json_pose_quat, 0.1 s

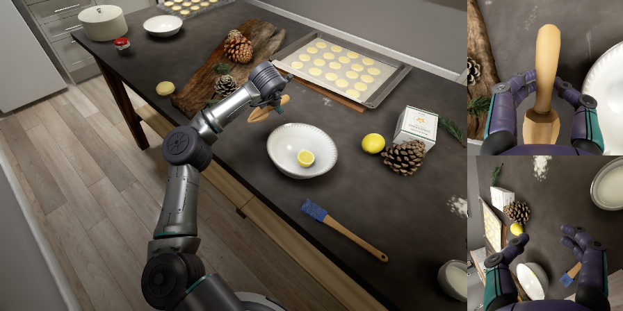R 426 -130 171, 66 14 -74, -63 -43 -64, 34, tips 0 -23 96, 8 22 97, -8 22 97. L 477 345 118, 54 20 -82, -10 -95 -29, 13, tips 0 12 96, 8 -13 96, -8 -11 97. Camera 33 54 556, 43 44 -79, 71 -70 0
{"right": {"position": [0.426, -0.130, 0.171], "rotation": [0.243, -0.803, 0.475, -0.266], "gripper": 0.034, "thumb": [0.000, -0.023, 0.096], "index": [0.008, 0.022, 0.097], "middle": [-0.008, 0.022, 0.097]}, "left": {"position": [0.477, 0.345, 0.118], "rotation": [0.130, -0.949, 0.088, -0.273], "gripper": 0.013, "thumb": [0.000, 0.012, 0.096], "index": [0.008, -0.013, 0.096], "middle": [-0.008, -0.011, 0.097]}}

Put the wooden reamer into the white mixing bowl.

{"right": {"position": [0.425, -0.131, 0.171], "gripper": 0.033, "middle": [-0.008, 0.023, 0.097]}, "left": {"position": [0.478, 0.293, 0.132], "rotation": [0.082, -0.929, 0.037, -0.359], "gripper": 0.000, "thumb": [0.000, -0.007, 0.086], "index": [0.008, 0.002, 0.091], "middle": [-0.008, 0.003, 0.090]}}
